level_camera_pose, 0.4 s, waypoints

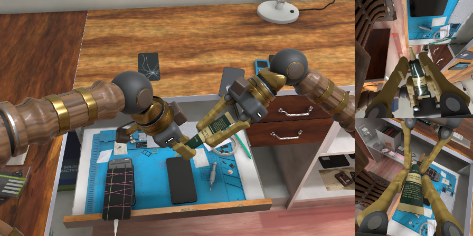R 68 511 437, -74 59 -32, -38 3 92, 28. L 17 534 418, 44 88 16, -36 1 93, 21. Camera 812, 0 73 68, 100 0 0
R517628359426559468462503592028 L504634354544588516464501593021

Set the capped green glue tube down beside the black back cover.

R517628359426559467461503592043 L504634355544588516464501593018
